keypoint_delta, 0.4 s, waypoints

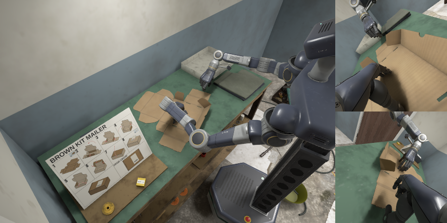R 263 957 1085, -6 100 -7, -61 -9 -79, 29, tips 16 16 107, 16 78 108, 7 43 75, -10 40 66, -21 39 60. L 61 995 867, 0 100 2, -53 2 -85, 96, tips 15 10 124, 21 -100 126, 3 -106 124, -12 -103 122, -28 -102 103. Base. Camera 1840, -1 74 67, 100 1 0

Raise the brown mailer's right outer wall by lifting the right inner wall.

R500554500499499497505501504t500500500i500500500m500500500r500500500l500500500 L501513500507498506493502481t500487503i500503501m501505502r500500500 B500500500
